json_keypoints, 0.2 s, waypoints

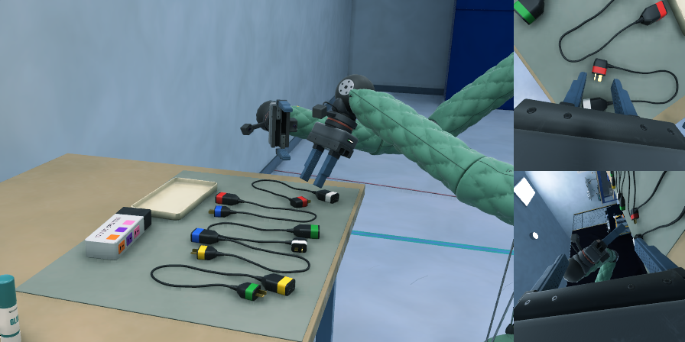R 768 387 120, -47 88 0, 0 0 -100, 110. L 663 531 60, 33 38 -87, 76 -65 0, 42. Camera 370 1745 458, 31 -90 -29, -94 -34 2
{"right": {"points": [825.4, 280.9, 119.7, 768.3, 386.3, 184.9, 768.6, 386.8, 54.9]}, "left": {"points": [623.7, 485.4, 163.9, 686.1, 510.8, 59.9, 639.3, 551.1, 60.0]}}

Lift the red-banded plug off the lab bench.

{"right": {"points": [825.5, 281.3, 119.6, 768.3, 386.7, 184.8, 768.7, 387.1, 54.8]}, "left": {"points": [632.0, 494.8, 140.2, 694.5, 520.1, 36.2, 647.7, 560.4, 36.3]}}
